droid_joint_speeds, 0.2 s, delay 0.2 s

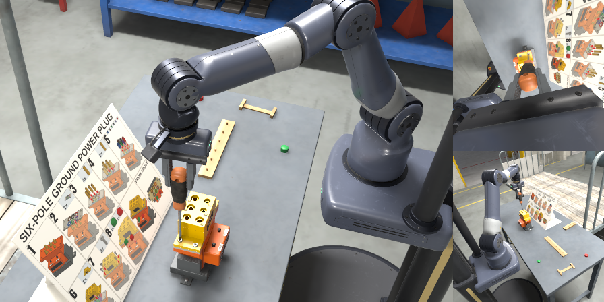R joints -46 40 52 0 88 -48, 442 394 1126, 0 0 -100, 100 7 0, 31. Torso joints 541. Base. Camera 187 1100 1893, 17 -72 -68, -96 -27 4

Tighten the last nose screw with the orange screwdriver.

[-0.03, 0.01, -0.02, -0.02, 0.00, 2.28, 0.81, 0.000, 0.000, 0.000, 0.00]
